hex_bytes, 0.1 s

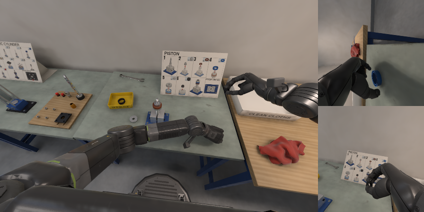R 298 349 370, -49 80 35, 19 -29 94, 10, tips 16 34 124, 24 57 125, 6 61 125, -10 43 56, -22 42 51. L 302 616 288, 40 74 53, -79 0 61, 43, tips 15 -7 125, 15 -87 126, 6 -44 74, -10 -40 66, -21 -40 59. Base. Head 6 50. Camera 640, 0 78 63, 100 0 0

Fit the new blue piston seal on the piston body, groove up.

800800800800800800FFF8008008008008008008008008008008008008008008008048058148008008008D3800800800800800800800800800800800800800800800800800800800800
